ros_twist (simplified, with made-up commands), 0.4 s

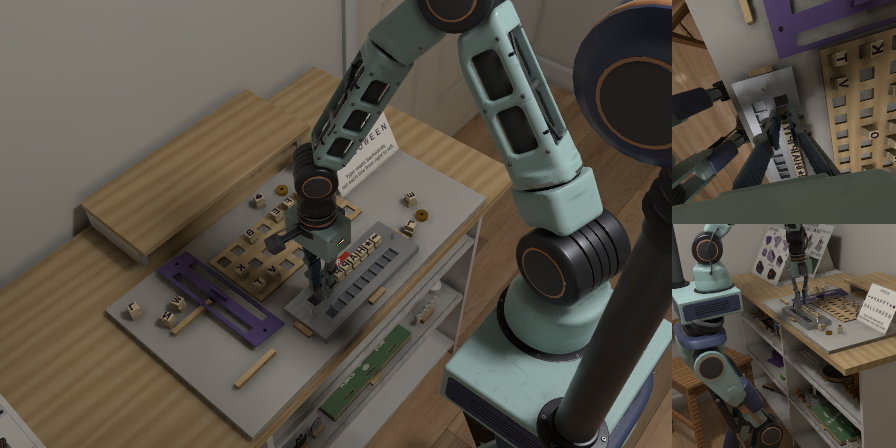R 403 83 62, 0 0 -100, 100 0 0, 15. Base. Camera -126 626 1095, 44 -49 -76, -76 -65 -2

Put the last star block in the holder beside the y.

twist: {linear: {x: 0.000, y: 0.000, z: -0.001}, angular: {x: 0.01, y: 0.00, z: 0.00}}
gripper: {position: 0.030}
cmd_vel: {linear: {x: 0.000, y: 0.000}, angular: {z: 0.000}}
